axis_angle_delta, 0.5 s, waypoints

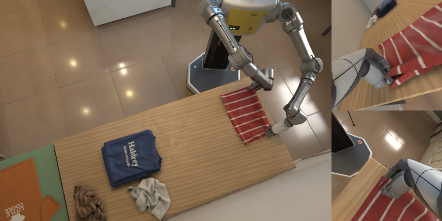R 394 158 823, 22 -53 -82, -36 73 -57, 15, tips 16 34 134, 25 65 135, 6 65 135, -11 66 131. L 714 276 822, 0 0 -100, -55 84 0, 18, tips 16 -34 134, 25 -68 135, 7 -69 135, -11 -67 131. Base. Camera 1183 -419 2459, -33 -2 -94, -7 100 0

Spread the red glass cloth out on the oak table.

right position: -0.3 0.8 0.0; rotation: 0.89 0.46 0.00 3.0; gripper: 2.5; thumb: 0.0 -0.2 0.0; index: 0.0 0.8 0.1; middle: 0.1 0.8 0.1; ring: 0.0 0.4 0.0
left position: -0.3 0.9 0.2; rotation: 0.92 0.40 0.00 2.7; gripper: 2.2; thumb: 0.0 0.3 0.0; index: 0.0 -0.2 0.0; middle: -0.1 -0.3 0.1; ring: 0.0 -0.3 0.0
base: 0.0 0.0 0.0
